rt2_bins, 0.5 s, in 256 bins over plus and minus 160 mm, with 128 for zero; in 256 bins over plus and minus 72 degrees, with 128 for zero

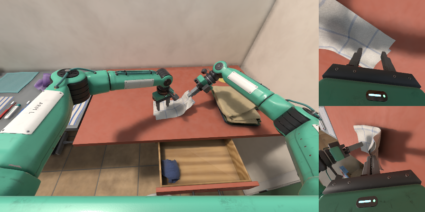R 680 -182 926, -18 69 -70, 17 -68 -71, 2. L 646 -23 867, 0 0 -100, -50 86 -1, 54. Base. Head 0 48. Camera 136 -2 1444, 66 0 -75, 0 -100 0

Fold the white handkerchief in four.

0 140 131 128 128 128 128 255 113 133 132 128 128 156 139 128 128 128 128 128
